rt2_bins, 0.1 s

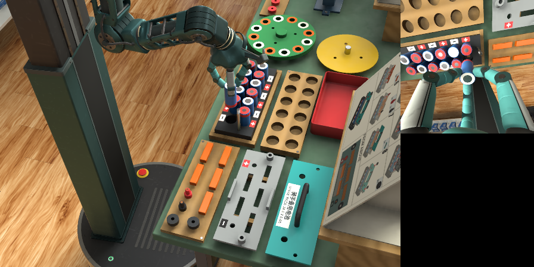R 336 -1 155, 0 1 -100, -71 -70 0, 26, tips 0 -20 152, 19 11 152, -19 11 152. Base. Camera 563 -1014 1114, -21 64 -74, 97 22 -8

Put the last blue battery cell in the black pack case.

0 128 128 122 128 128 128 236 128 128 128 128 128 128 128 128 128 128 128 128
